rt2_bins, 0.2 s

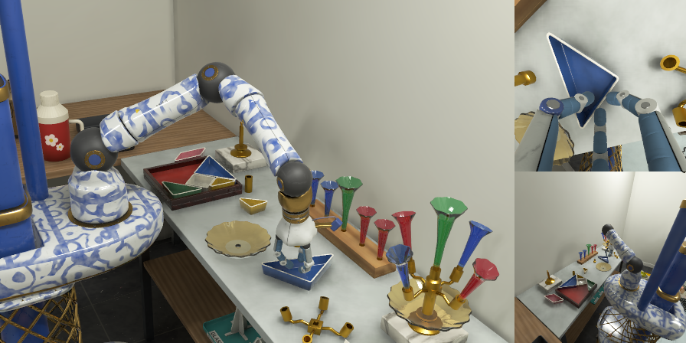R 409 -366 67, 18 11 -98, -84 -50 -21, 20, tips 0 -18 147, 16 9 147, -15 8 147. Base. Camera -284 -1325 893, 46 77 -45, 87 -50 3

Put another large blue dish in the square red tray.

0 126 128 124 128 128 128 220 128 128 128 128 128 128 128 128 128 128 128 128
